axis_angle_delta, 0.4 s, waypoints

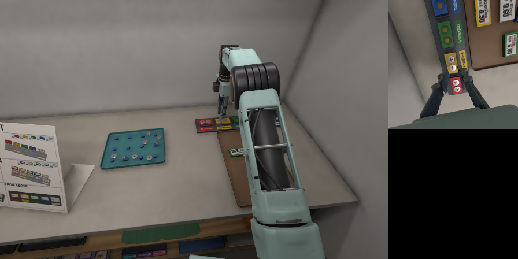R 694 83 75, 0 0 -100, -96 -29 0, 28. Base. Camera 1 143 638, 71 7 -70, 10 -99 0

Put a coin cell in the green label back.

position: -3.7 11.6 0.7; rotation: 0.01 0.01 1.00 23.9
base: 0.0 0.0 0.0
